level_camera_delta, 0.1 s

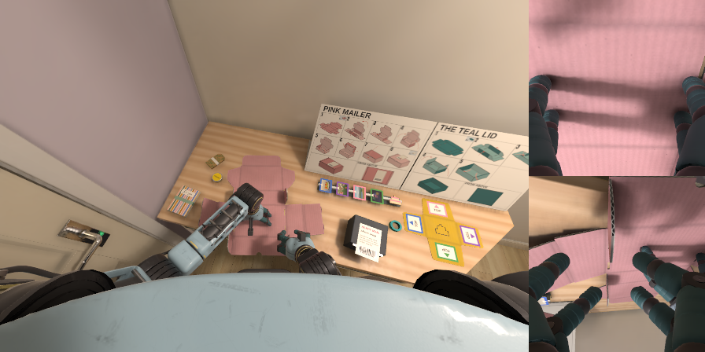R 89 680 150, -16 84 52, -99 -14 -7, 54, tips 18 -49 131, 19 21 131, -19 21 131, -19 -23 131. L -45 760 241, 0 100 0, -100 0 1, 112, tips 19 66 131, 19 -66 132, -19 -66 132, -19 66 131. Base. Head 0 60. Camera 775, 0 86 50, 100 0 0

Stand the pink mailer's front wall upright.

R498521523501501499489t500511500i500500500m500500500r500501500 L499512498499500501489t500496502i500506502m500505502r500493503 B500500500
